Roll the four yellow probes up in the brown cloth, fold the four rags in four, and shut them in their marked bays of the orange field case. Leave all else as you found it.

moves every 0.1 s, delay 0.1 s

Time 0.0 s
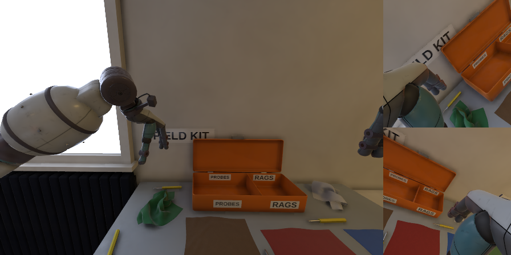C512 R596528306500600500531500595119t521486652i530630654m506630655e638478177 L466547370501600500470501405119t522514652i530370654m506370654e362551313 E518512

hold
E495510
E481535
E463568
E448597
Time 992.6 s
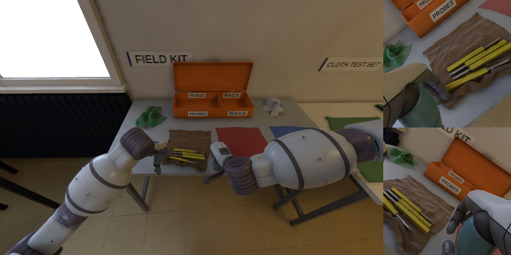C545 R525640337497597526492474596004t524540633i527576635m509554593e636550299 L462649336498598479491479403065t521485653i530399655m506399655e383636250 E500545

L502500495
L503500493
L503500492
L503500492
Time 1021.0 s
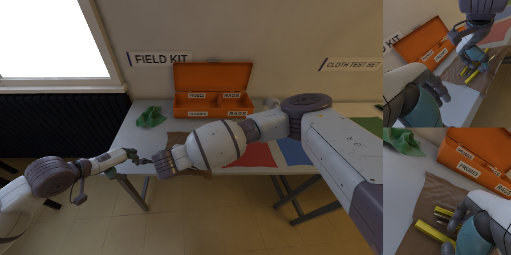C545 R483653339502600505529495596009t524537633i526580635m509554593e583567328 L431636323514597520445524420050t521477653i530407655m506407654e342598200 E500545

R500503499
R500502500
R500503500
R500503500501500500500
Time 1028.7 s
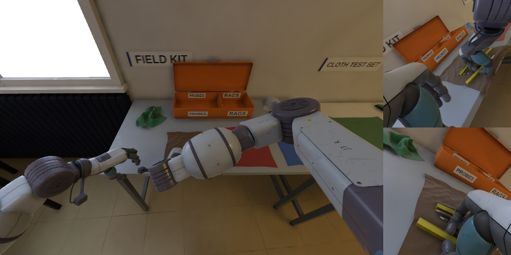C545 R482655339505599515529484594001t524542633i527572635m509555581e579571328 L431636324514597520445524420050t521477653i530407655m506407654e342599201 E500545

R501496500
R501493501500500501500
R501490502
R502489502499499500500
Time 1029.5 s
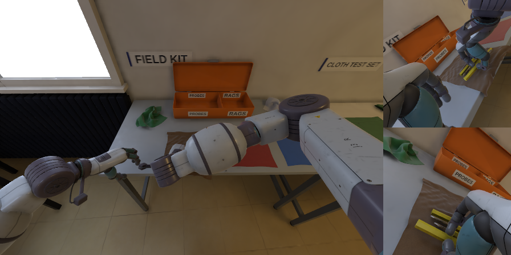C545 R483649340504599515526485595001t524542633i527571636m509556581e583567328 L431636323514597520445524420050t521477653i530407655m506407654e342598200 E500545

R508496508499495500500e515488498
R508498508499495501500e515491497
R508499509499496501500
R508500508499496501500
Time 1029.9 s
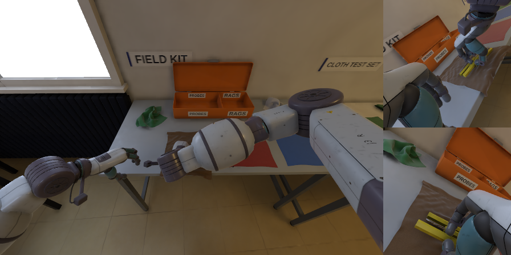C545 R486648343503599514519485597001t524542633i528571636m509556579e588562327 L431636324514597520445524420050t521477653i530407655m506407654e342598200 E500545

R508499509500495500500
R508499509500495500500
R508500508499495501500
R508500508499495501500
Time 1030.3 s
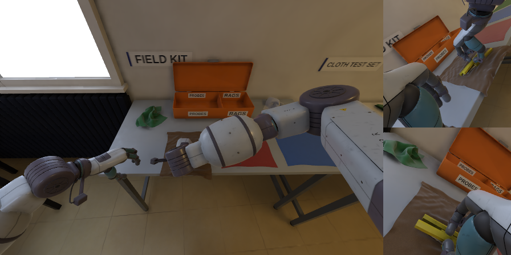C545 R490647346502599514513486598001t524542633i528571636m509556579e594559326 L431636323514597520445524420050t521477653i530407655m506407654e342598200 E500545

R507500507499496500500
R506499507499497500500
R504500505e506492499
R503500504500498501500e504494499
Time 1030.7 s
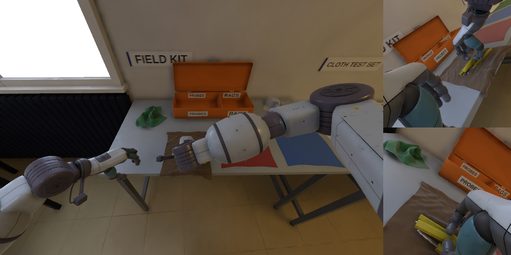C545 R492648349501599512507488599001t524542633i528571636m509556579e599557324 L431636323514597520445524420050t521477653i530407655m506407654e342598200 E500545

Re502498499
R501500500
R500499500500500500500
hold
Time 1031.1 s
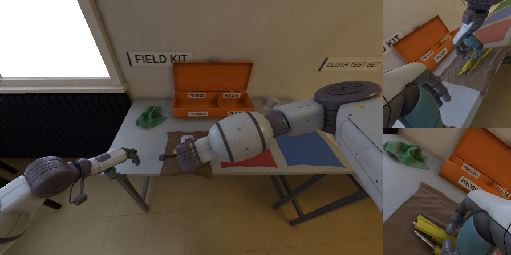C545 R493647350500599512505488599001t524542633i528571636m509556579e600556324 L431636323514597520445524420050t521477653i530407655m506407654e342598200 E500545

hold
R500500501500501500500
hold
R500501503499502500500
R500501504498503500500
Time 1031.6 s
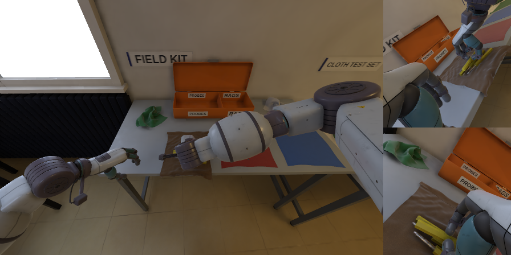C545 R493648350500599512506488599001t524542633i528571636m509556579e600556324 L431636323514597520445524420050t521477653i530407655m506407654e342598200 E500545

R499502506498504500500
R499502507498505500500
R500502506498504499500
R500501506498503499500
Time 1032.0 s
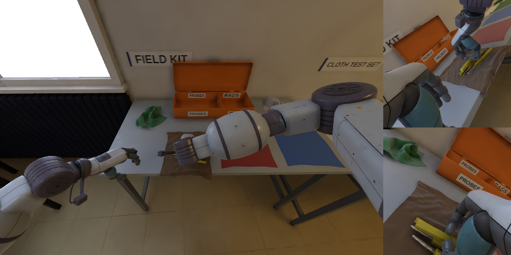C545 R493648352501600509512491599001t524542633i528571636m509556579e599557324 L431636323513597520445524420050t521477653i530407655m506407654e342598200 E500545

R500500504499503500500
R500500503
R500500501500501500500
hold
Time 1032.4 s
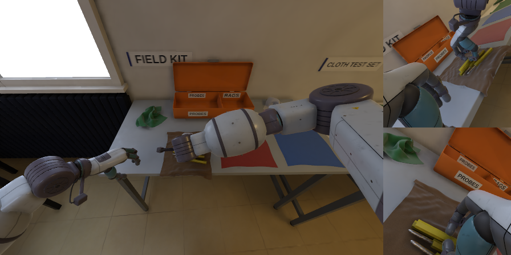C545 R493649354501600507516493599001t524542633i528571636m509556579e597558324 L431636323514597520445524420050t521477653i530407655m506407654e342598200 E500545

hold
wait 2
R500501501
R500502501
R500503500
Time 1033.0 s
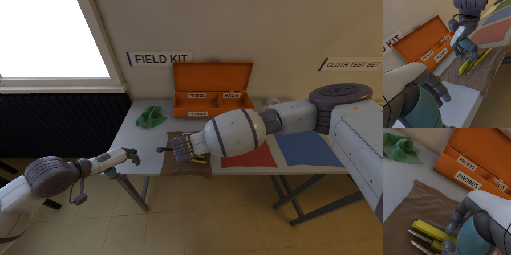C545 R493649354502600507516493598001t524542633i528571636m509556579e597558324 L431636323514597520445524420050t521477653i530407655m506407654e342598200 E500545

R500502500
R500502500
R500502500
R500502500
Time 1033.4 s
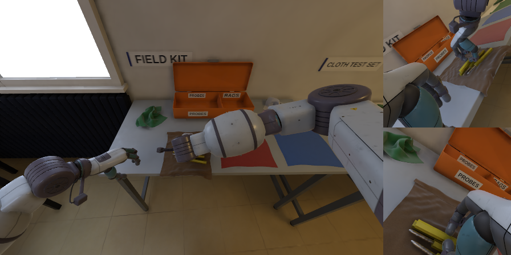C545 R493650354502600507516493598001t524542633i528571636m509556579e597558324 L431636323514597520445524420050t521477653i530407655m506407654e342598200 E500545

R500502500
R500502500
R500502500e500498500
R500502500e500498500
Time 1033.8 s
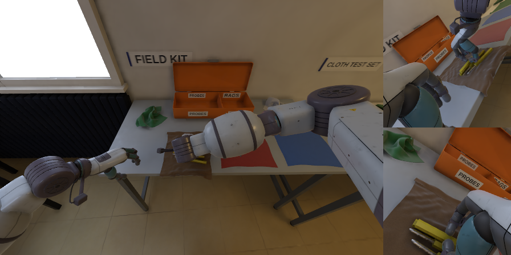C545 R493651354502600507516493598001t524542633i528571636m509556579e597559324 L431636323514597520445524420050t521477653i530407655m506407654e342598200 E500545

R500502500e500499500
R500504499499500500500e501502500
R500500500500500500500
R500500500500500500500
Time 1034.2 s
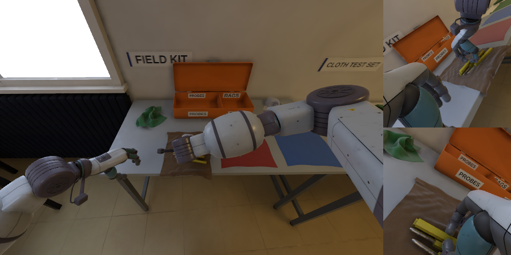C545 R493652355501600507516493599001t524542633i528571635m509556579e597559325 L431636324514597520445524420050t521477653i530407655m506407654e342599201 E500545

hold
R500500500
hold
hold
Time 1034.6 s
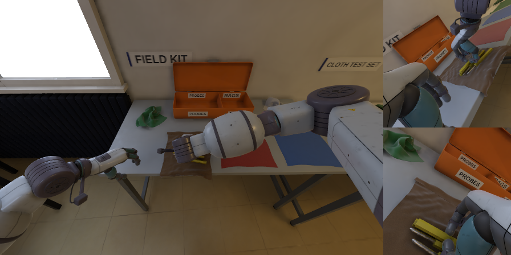C545 R493651355501600507516493599001t524542633i528571636m509556579e597559324 L431636324514597520445524420050t521477653i530407655m506407654e342599201 E500545

hold
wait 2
Rt500503499i500497499
Rt500501500i500499500
Rt500499500i500501500
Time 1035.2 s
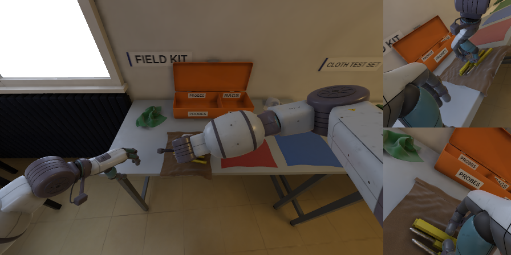C545 R493651355501600507516493599001t524542633i527571636m509556579e597559324 L431636324514597520445524420050t521477653i530407655m506407654e342599201 E500545

hold
Rt500499500i500501500
Rt500499500i500501500
R500500500500500501500t500497500i500503500
